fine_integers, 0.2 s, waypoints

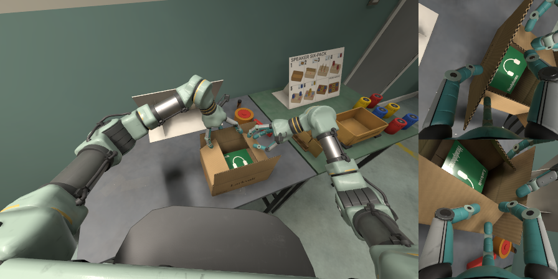R 554 -160 157, 10 76 -64, 90 21 39, 41, tips 0 -25 145, 26 15 146, -26 15 146. L 573 -26 175, 13 -37 -92, -19 -92 34, 98, tips 0 76 146, 17 -10 147, -65 -40 145. Base. Head 3 50. Camera 104 4 687, 64 3 -77, 5 -100 0
55374,-16000,15705,-14057,-21302,-10653,4076,0,-2522,14477,2590,1481,14638,-2613,1490,14641,57283,-2640,17450,27546,-2293,2361,9830,0,7591,14637,1681,-976,14659,-6461,-4022,14544,0,0,0,541,8719

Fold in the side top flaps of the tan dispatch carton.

53476,-16154,12863,-14206,-21280,-10491,4596,0,-3322,14677,2631,1485,14686,-2629,1523,14646,57757,-4672,14243,29287,-2336,1503,8709,0,7522,14644,1670,-999,14701,-5461,-2122,14844,-9,-2,-3,510,8707
